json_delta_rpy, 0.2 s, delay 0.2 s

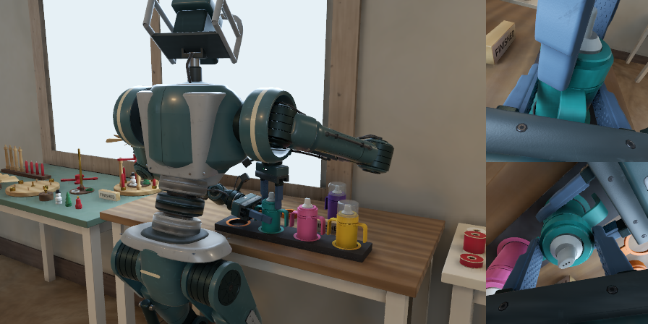R 257 -107 109, 0 0 -100, 43 90 0, 58. L 257 -114 64, 1 -98 -20, -100 0 -1, 57. Base. Camera -850 -694 483, 83 52 -19, 53 -85 0

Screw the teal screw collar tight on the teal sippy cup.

{"right": {"position": {"x": 0.2, "y": 0.0, "z": -0.3}, "rotation": {"roll": -0.1, "pitch": 0.2, "yaw": -3.9}, "grip": 0.48}, "left": {"grip": 0.43}}
